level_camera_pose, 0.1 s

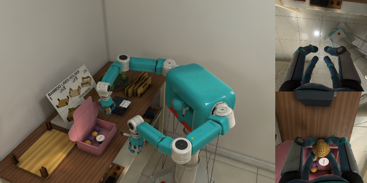R -213 1118 1285, 4 99 14, 38 12 -92, 29, tips 0 -22 122, 21 0 122, 0 20 122, -20 0 122. L -24 1162 985, 0 100 0, -43 0 90, 26, tips 0 20 123, 19 0 123, 0 -19 123, -19 0 123. Base. Camera 1261, -1 60 80, 100 2 0
R447780571504599514538512408029t500500500i500500500m500500500r500500500 L494791496500600500457500590026t500500500i500500500m500500500r500500500 B500500500

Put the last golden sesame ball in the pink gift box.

R443780558503599514538512408014t500502499i497500499m500496499r504500499 Lt500500501i501500500m500499500r499500500
